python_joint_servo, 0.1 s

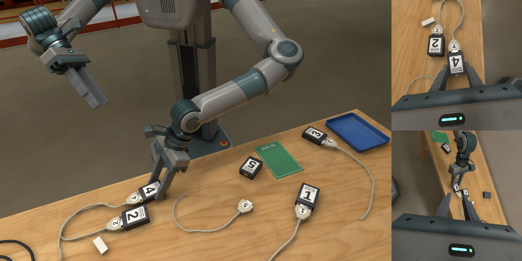R joints 63 14 -52 94 -109 79 -49, 662 110 261, 16 65 -74, 88 25 41, 36. L joints 54 48 -68 89 -114 54 1, 716 286 21, 40 -29 -87, -60 -80 -1, 49. Torso joints 756. Camera 1059 636 645, -66 -37 -65, -43 90 -7
right.servo_j([1.108, 0.236, -0.901, 1.637, -1.909, 1.375, -0.854])
right.gripper.move(0.036)
left.servo_j([0.935, 0.843, -1.182, 1.554, -1.994, 0.934, 0.013])
left.gripper.move(0.049)
torso.move(0.756)

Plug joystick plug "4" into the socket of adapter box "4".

left.servo_j([0.935, 0.844, -1.181, 1.552, -1.990, 0.933, 0.010])
left.gripper.move(0.068)
